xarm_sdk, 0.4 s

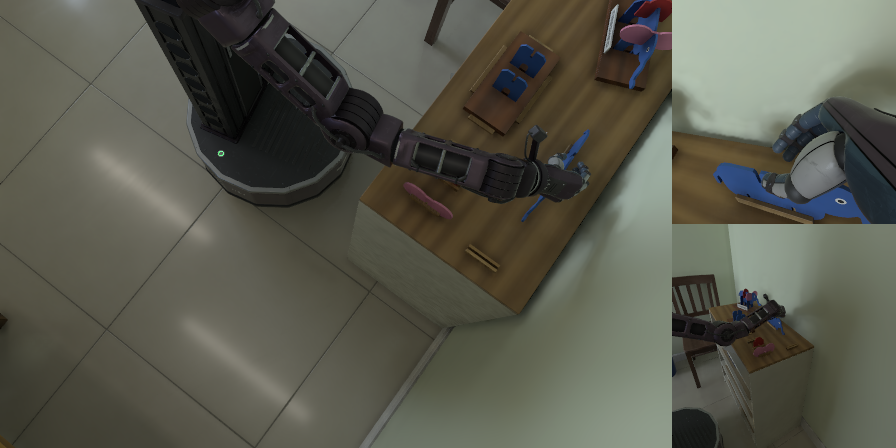R 715 -88 909, 16 75 -65, 98 -21 0, 21, tips 12 23 104, 18 56 105, 4 56 105, -11 57 102, -23 58 92. Base. Camera 450 -574 1948, -7 19 -98, 91 41 1
arm.set_servo_cartesian([715.1, -87.5, 908.6, -179.8, -49.7, 77.8])
arm.set_gripper_position(216)
arm.move_thumb(12.1, 22.7, 104.4)
arm.move_index(17.8, 55.8, 105.0)
arm.move_middle(3.5, 55.8, 105.0)
arm.move_ring(-10.7, 56.8, 102.1)
arm.move_little(-23.1, 58.4, 92.2)
base.move(0.0, 0.0, 0.0)

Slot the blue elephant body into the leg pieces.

arm.set_servo_cartesian([718.7, -80.0, 879.8, -180.4, -50.0, 77.7])
arm.set_gripper_position(160)
arm.move_thumb(12.6, 26.2, 103.9)
arm.move_index(17.8, 53.2, 105.0)
arm.move_middle(3.5, 53.2, 105.0)
arm.move_ring(-10.7, 53.8, 102.2)
arm.move_little(-23.1, 55.4, 92.2)
